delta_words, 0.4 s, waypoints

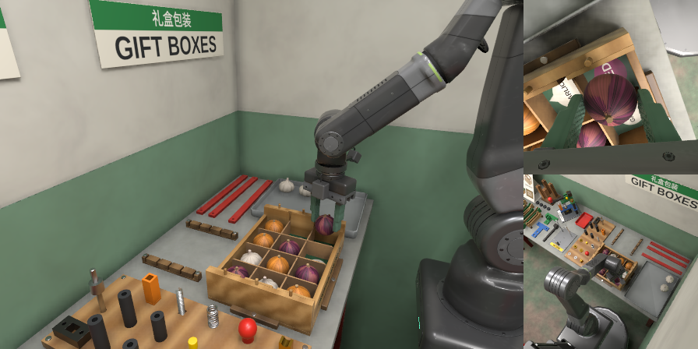R 151 406 650, 0 100 0, 71 0 -71, 51. Base. Camera 499, 0 40 92, 100 0 0

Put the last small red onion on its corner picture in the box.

R down 4 tipaway 0 close 5 B500500500
